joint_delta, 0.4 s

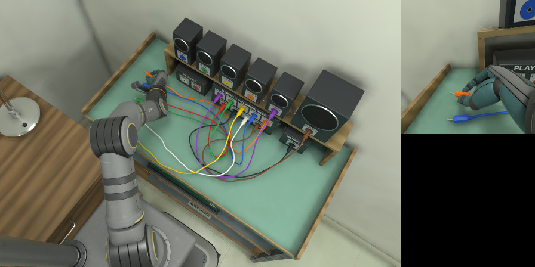R joints -45 52 -16 98 -14 -32 87, 544 356 49, 14 78 -61, 99 -17 1, 2, tips 13 29 104, 13 50 105, 6 36 55. Torso joints 589. Base. Camera 111 -148 1062, 32 21 -92, 56 -83 0

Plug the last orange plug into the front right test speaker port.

R282309363795917434302499t501513495i502488496m500501499 B500500500
